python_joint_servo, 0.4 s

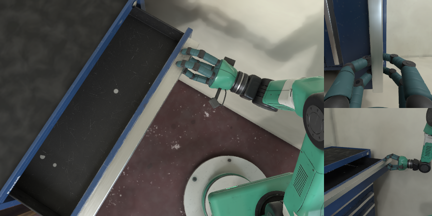R joints 4 31 136 -59 -85 11, 542 176 189, 59 81 2, -2 -2 100, 8, tips 18 -9 145, 18 15 144, -18 15 144, -18 1 141. Torso joints 592. Camera 298 293 964, 17 -4 -99, -24 -97 0
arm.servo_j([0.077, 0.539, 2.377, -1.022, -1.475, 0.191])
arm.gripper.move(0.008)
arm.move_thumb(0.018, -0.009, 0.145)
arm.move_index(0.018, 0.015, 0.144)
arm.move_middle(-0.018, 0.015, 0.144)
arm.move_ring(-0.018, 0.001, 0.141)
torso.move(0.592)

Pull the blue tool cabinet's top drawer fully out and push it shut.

arm.servo_j([-0.183, 0.603, 2.169, -0.662, -1.277, 0.229])
arm.gripper.move(0.000)
arm.move_thumb(0.019, 0.015, 0.130)
arm.move_index(0.018, -0.022, 0.123)
arm.move_middle(-0.018, -0.022, 0.123)
arm.move_ring(-0.018, 0.030, 0.118)
